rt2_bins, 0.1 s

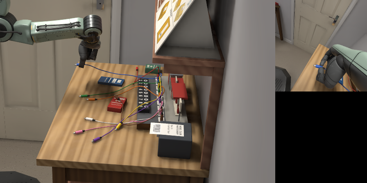R 405 99 98, -19 4 -98, 18 98 1, 0, tips 22 41 129, 25 65 131, 8 54 78, -13 50 70. Camera 402 -1720 866, 12 89 -44, 99 -11 5

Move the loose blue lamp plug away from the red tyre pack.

0 126 128 111 129 136 131 255 128 128 128 128 128 128 128 128 128 128 128 128
